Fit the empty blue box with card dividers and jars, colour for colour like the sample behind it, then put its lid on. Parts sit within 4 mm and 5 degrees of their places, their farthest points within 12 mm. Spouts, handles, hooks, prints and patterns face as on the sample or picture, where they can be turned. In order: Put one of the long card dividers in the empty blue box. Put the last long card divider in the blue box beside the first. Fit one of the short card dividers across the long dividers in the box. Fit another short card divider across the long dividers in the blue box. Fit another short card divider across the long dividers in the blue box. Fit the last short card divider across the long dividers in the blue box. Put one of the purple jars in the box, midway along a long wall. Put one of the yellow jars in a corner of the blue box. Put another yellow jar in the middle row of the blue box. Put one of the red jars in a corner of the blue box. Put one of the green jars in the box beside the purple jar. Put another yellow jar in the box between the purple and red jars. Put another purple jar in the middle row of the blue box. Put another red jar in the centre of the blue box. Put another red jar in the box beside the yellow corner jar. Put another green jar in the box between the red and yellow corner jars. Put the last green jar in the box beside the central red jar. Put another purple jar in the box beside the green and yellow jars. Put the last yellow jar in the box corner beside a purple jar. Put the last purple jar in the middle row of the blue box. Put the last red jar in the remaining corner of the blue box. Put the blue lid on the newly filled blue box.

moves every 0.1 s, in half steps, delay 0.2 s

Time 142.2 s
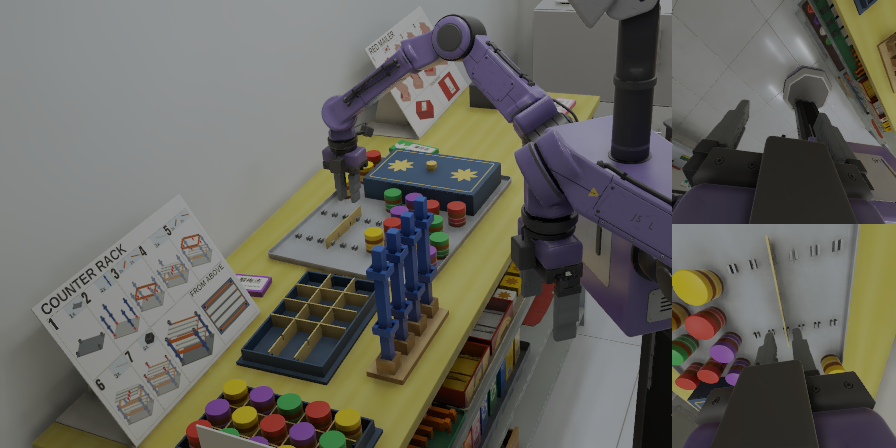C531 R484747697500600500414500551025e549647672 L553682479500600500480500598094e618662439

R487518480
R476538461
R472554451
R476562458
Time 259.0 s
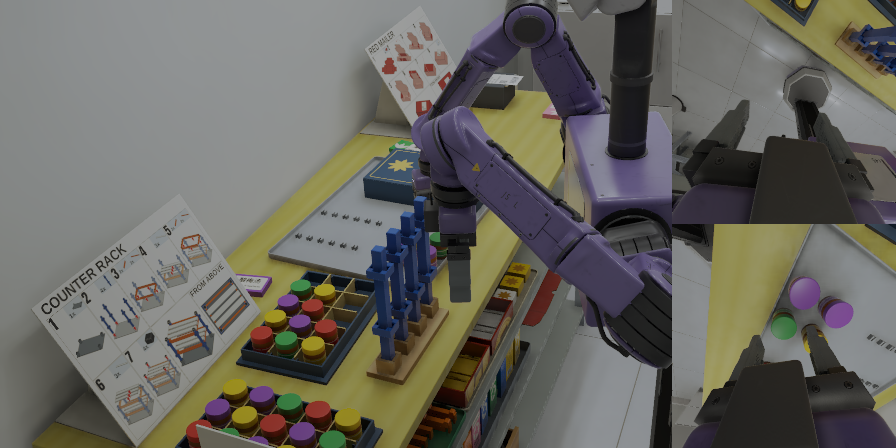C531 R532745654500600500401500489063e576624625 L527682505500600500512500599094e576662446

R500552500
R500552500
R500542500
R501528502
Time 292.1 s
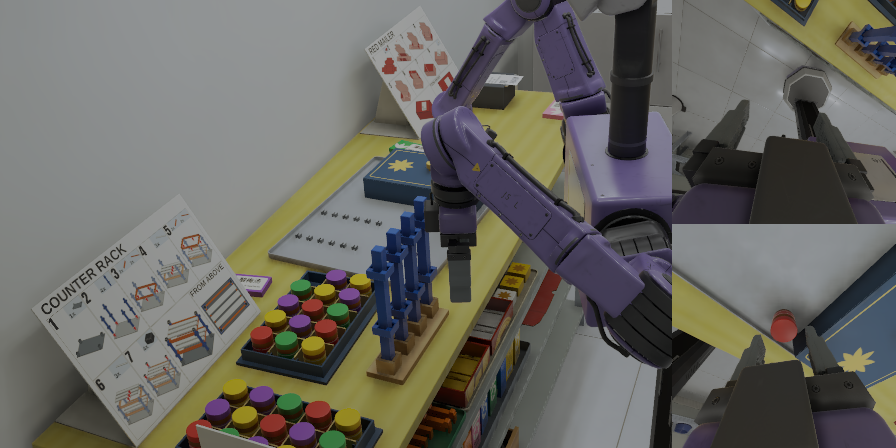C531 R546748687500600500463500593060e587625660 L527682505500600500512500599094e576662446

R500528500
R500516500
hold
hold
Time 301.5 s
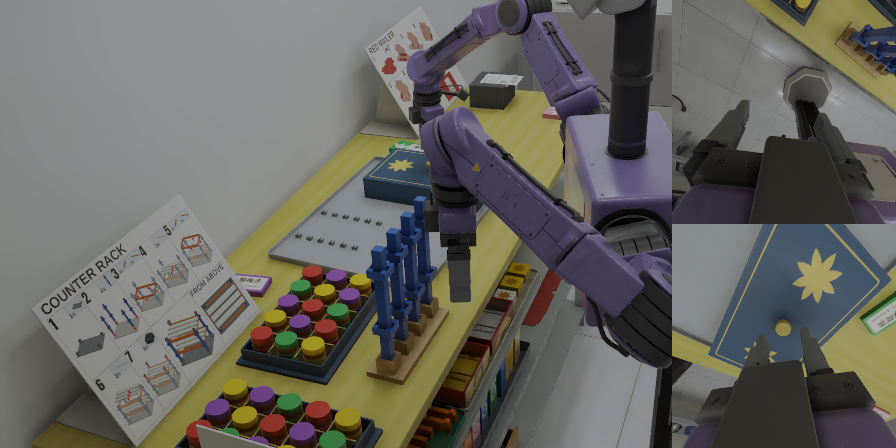C531 R536738733500600500475500597046e584638680 L527682505500600500512500599094e576662446

R502552499
R500552500
R500542500
R500528500
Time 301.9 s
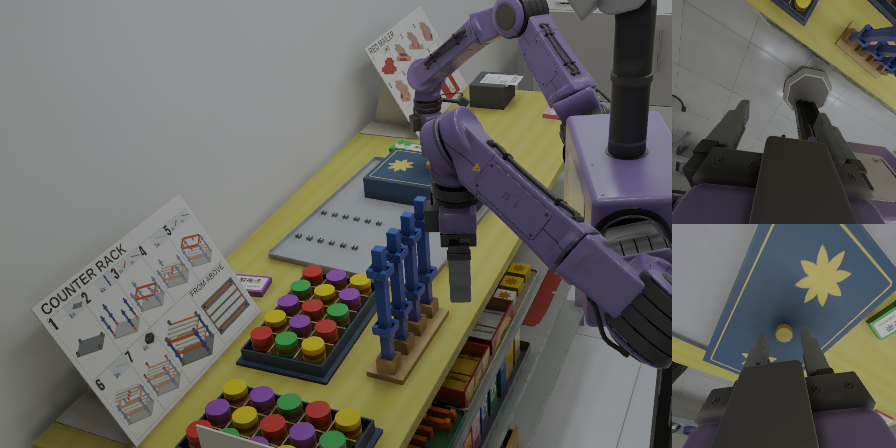C531 R536744733500600499474501597046e582641682 L527682505500600500512500599094e576662446

R499516498
hold
hold
hold
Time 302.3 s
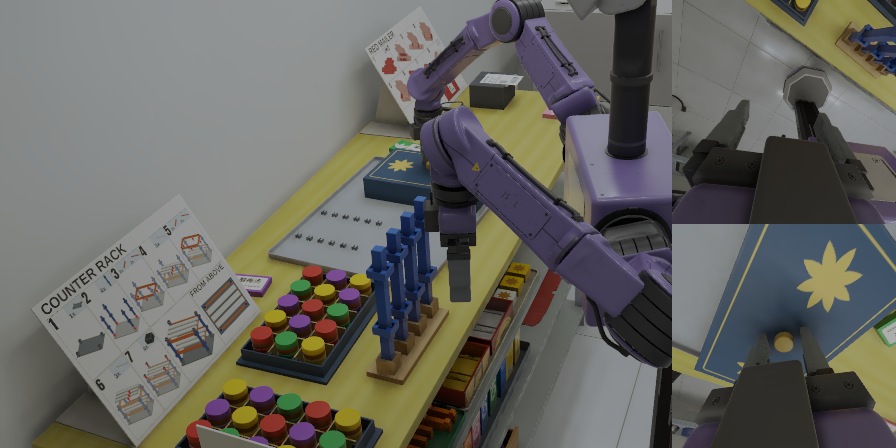C531 R536749733500600499474501597046e581643683 L527682505500600500512500599094e576662446

R500500500500500500460
R502500499500500500460
R502500499500500500460
hold
hold
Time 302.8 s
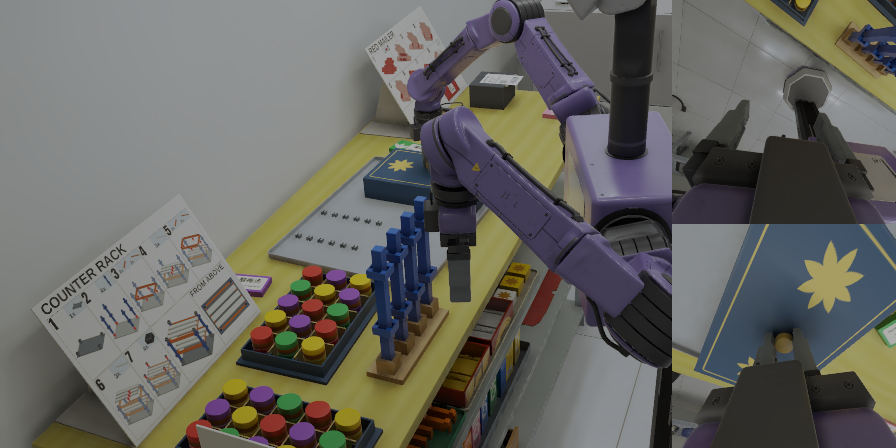C531 R536749733500600499474501597025e581643683 L527682505500600500512500599094e576662446

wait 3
R500486500
R500470500
R499440498
R494416490501496502500
R479410459501486502500
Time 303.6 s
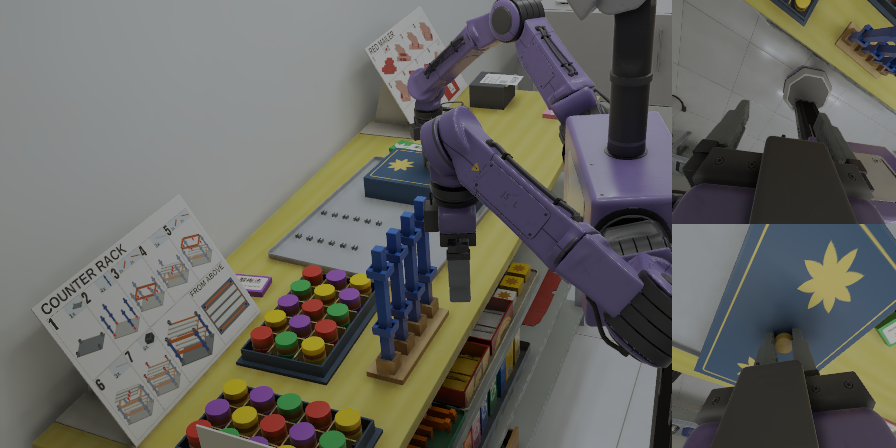C531 R536748733501600499474501597025e581643683 L527682505500600500512500599094e576662446

R462422425500474500500
R447444396500466500500
R437464381500460500500
R434476376500458500500
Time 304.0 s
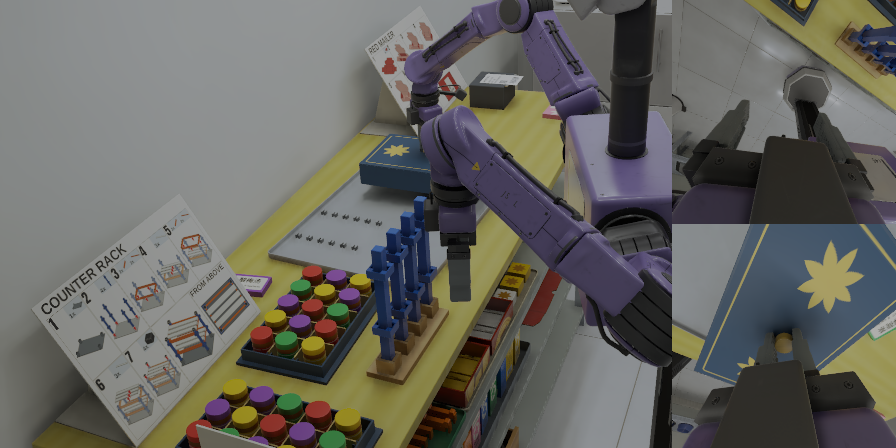C531 R534735728500600500468500595025e584636677 L527682505500600500512500599094e576662446

R433482374500456500500
R433482374500456500500
R435482373500456500500
R434482372500456500500
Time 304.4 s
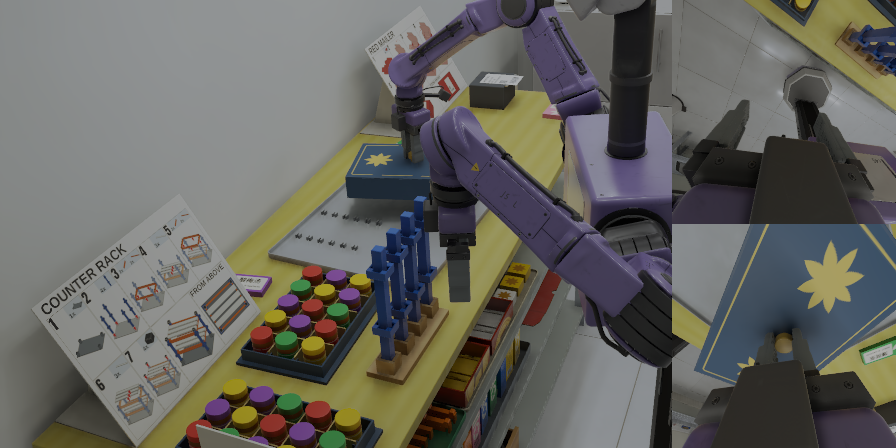C531 R523731708500600500447500585025e582631669 L527682505500600500512500599094e576662446

R432482373500456500500
R432482373498456501500
R433482374498456501500
R435486373498456501500
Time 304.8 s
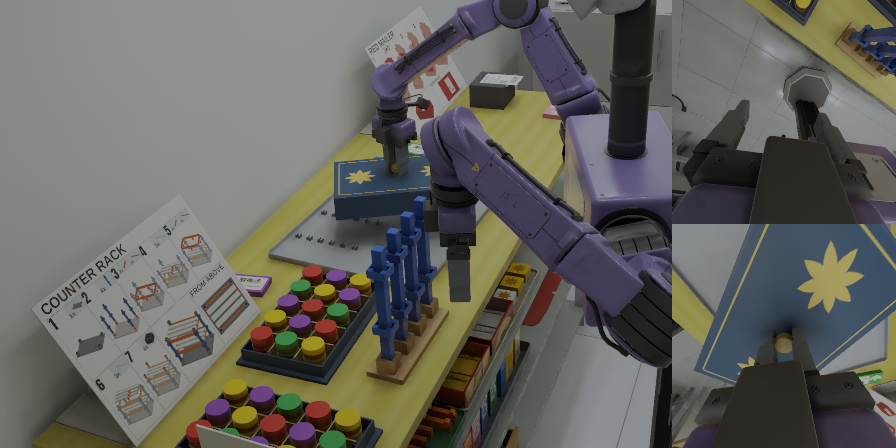C531 R512728688501600501427500569025e578629662 L527682505500600500512500599094e576662446

R434490372500456500500
R434494372500456500500
R432498373498458501500
R433502374498458501500
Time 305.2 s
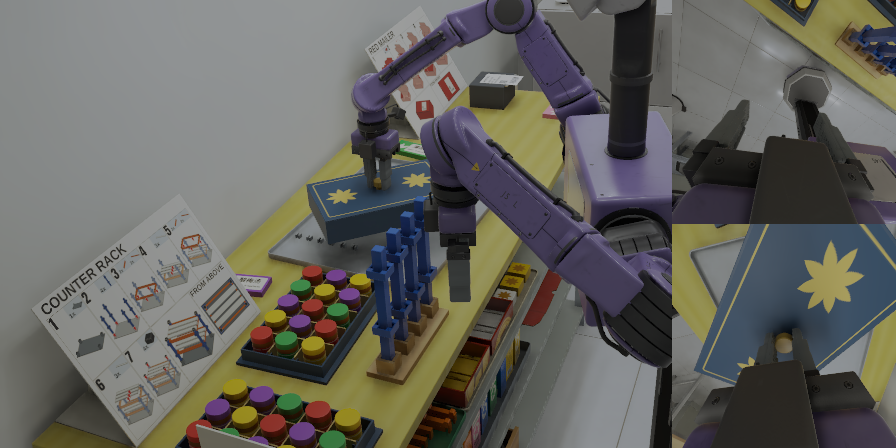C531 R501726667501600500412500548025e572629656 L527682505500600500512500599094e576662446

R433504374498456501500
R435506373498456501500
R434506372498456501500
R434506372498458501500
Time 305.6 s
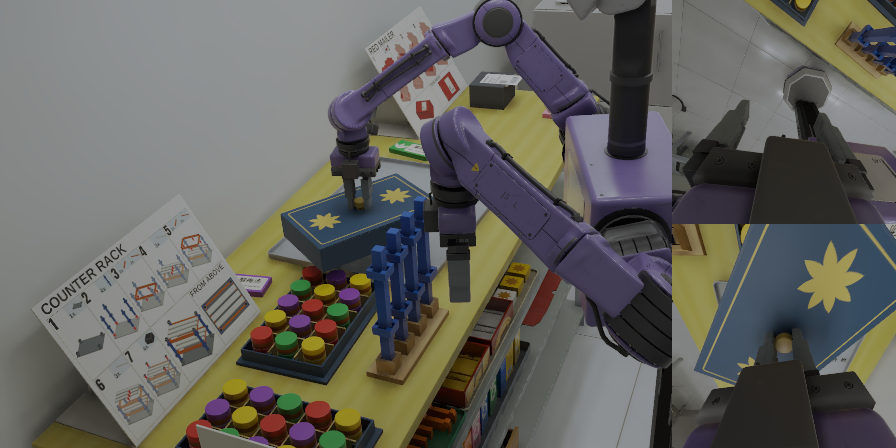C531 R489726647501600500403501525025e564633649 L527682505500600500512500599094e576662446

R432506373499458503500
R433506374499456503500
R433506374498456501500
R436504379500458500500
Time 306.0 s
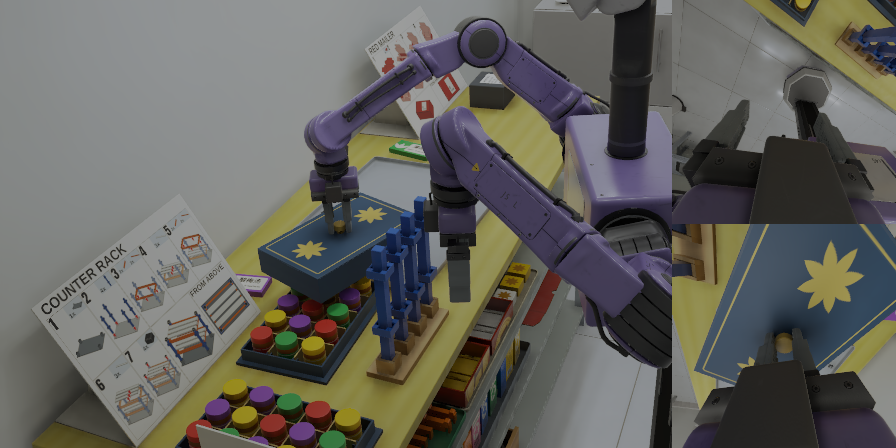C531 R478728626501600500400501500025e554640640 L527682505500600500512500599094e576662446

R439504387498462501500
R451502410499470503500
R466502434499478503500
R480498465
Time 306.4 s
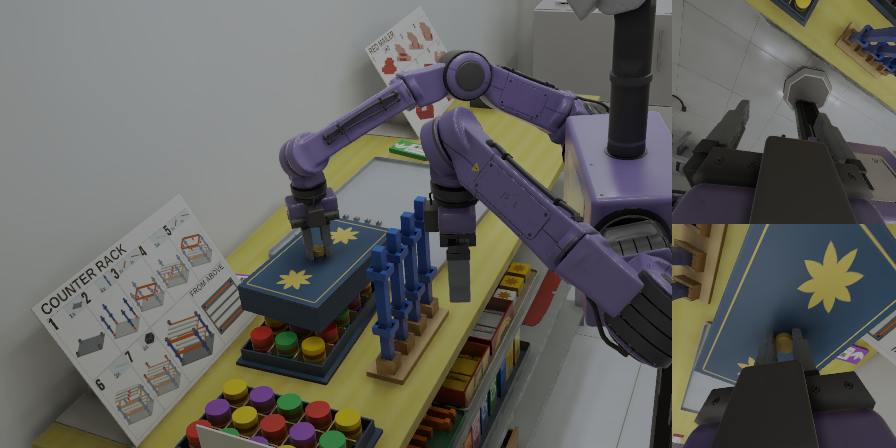C531 R467729606501600501403501476025e544653630 L527682505500600500512500599094e576662446

hold
hold
hold
hold
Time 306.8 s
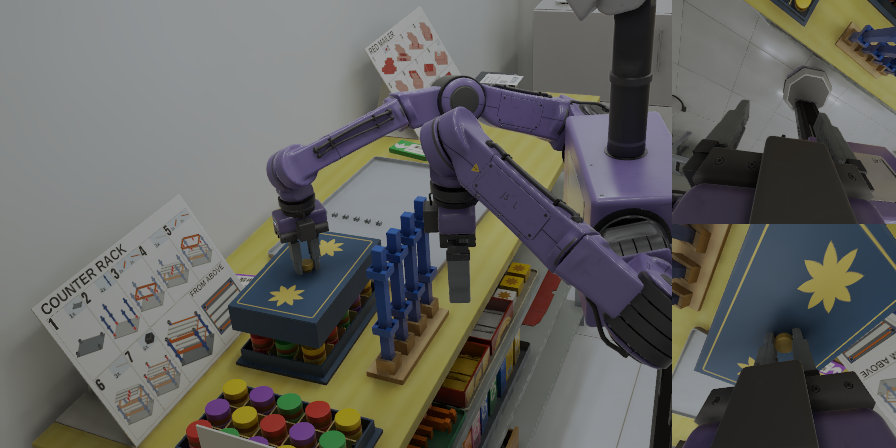C531 R463730597500600501406500467025e541661624 L527682505500600500512500599094e576662446

R504510502498500501500
R508522502498498504500
R509538504499498506500
R509546504499498506500
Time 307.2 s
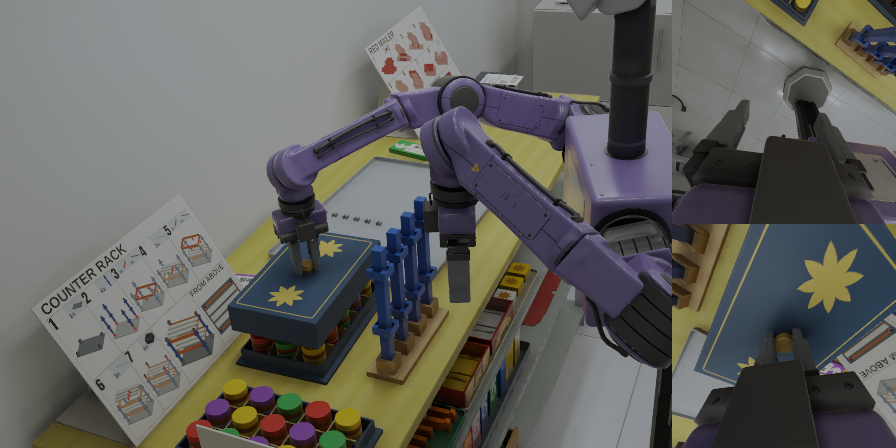C531 R463731597500600500406500467025e541661624 L527682505500600500512500599094e576662446

R507544503500500504500
R506536501
R503524501
R500516500
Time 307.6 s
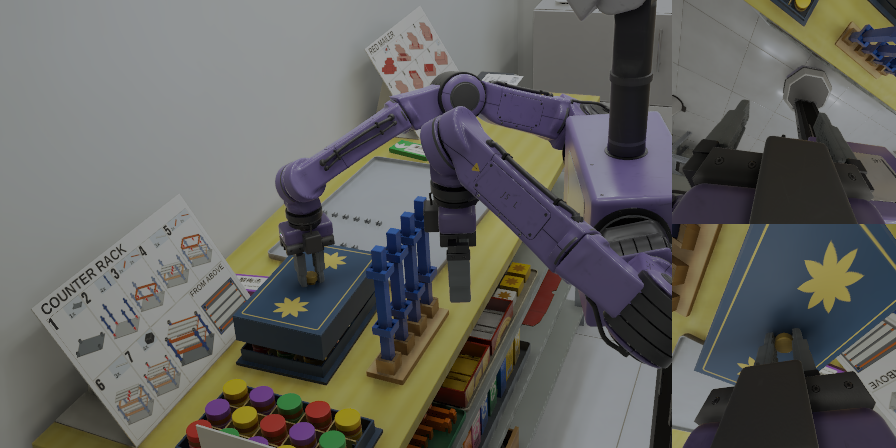C531 R464738598497600499406497466025e542659625 L527682505500600500512500599094e576662446

R497510499
R494506499
R496508498
R496512498499500498500
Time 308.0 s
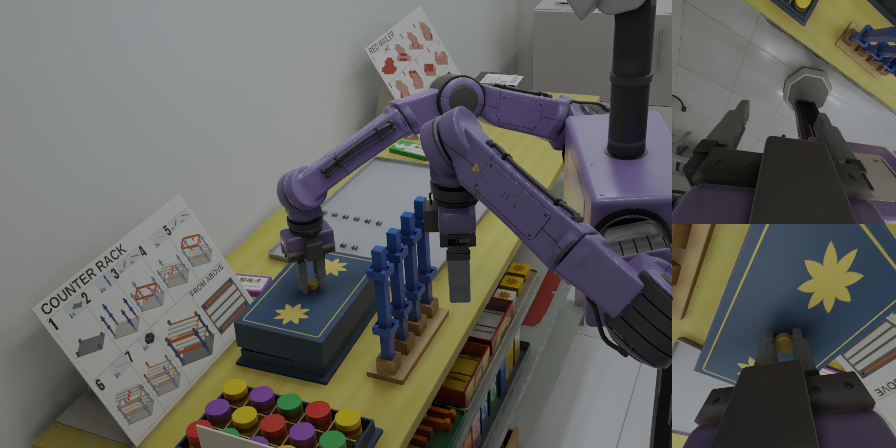C531 R464742598497600500406497466025e541661625 L527682505500600500512500599094e576662446

R499518498500500496500
R498526501501500494500
R498532501
R500530500
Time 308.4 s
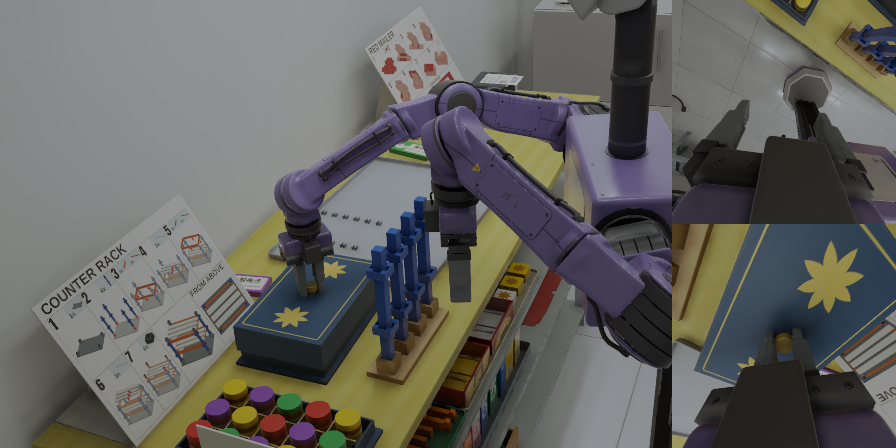C531 R463743598498600499406498466025e540663625 L527682505500600500512500599094e576662446

R500524500501500497500
R500518500
hold
hold
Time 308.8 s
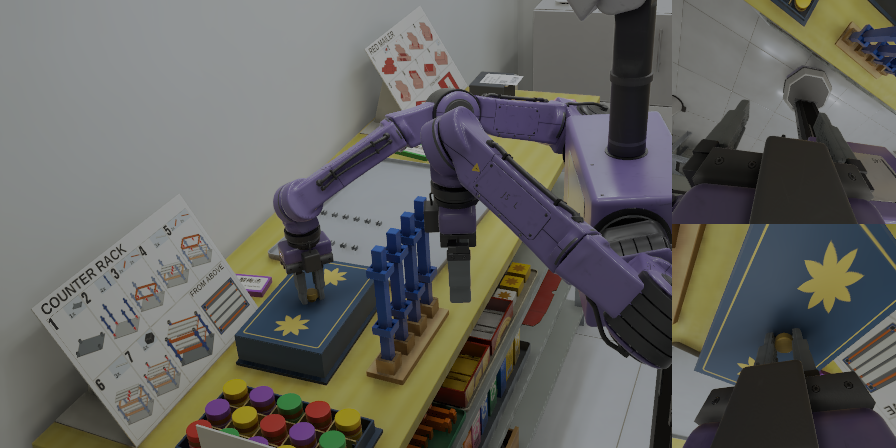C531 R463748597500600500406500466025e539667624 L527682505500600500512500599094e576662446

hold
R501504502
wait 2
R501504502498500501525
R501502502
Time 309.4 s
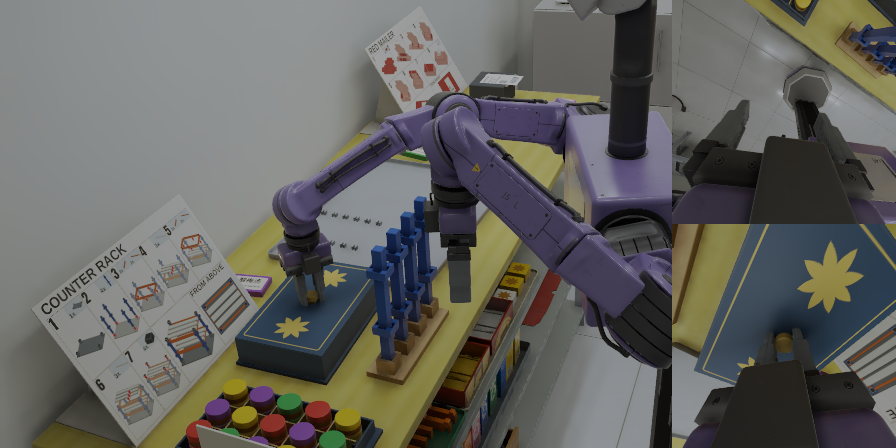C531 R463748597500600500406501466025e538668624 L527682505500600500512500599094e576662446

R498498501
R500494500
R500486500
R502472499500500500540
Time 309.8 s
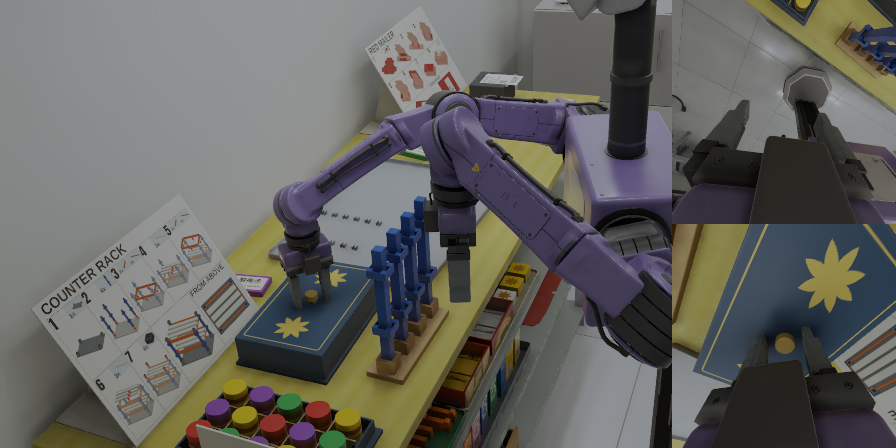C531 R463749598500600500406500466050e539668624 L527682505500600500512500599094e576662446

R503446501500500500540
R506420501500500500514
R518400505
R536392508
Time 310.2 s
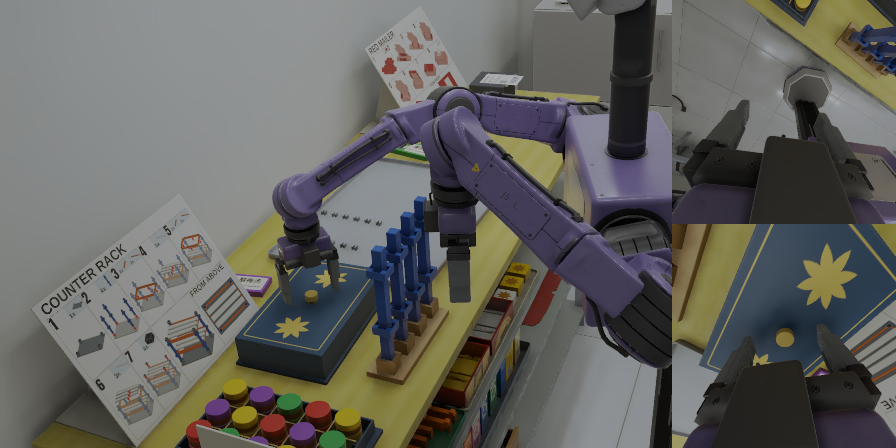C531 R463743598500600499406500466090e539666624 L527682505500600500512500599094e576662446

R556394514
R571400519
R579410521
R577420520
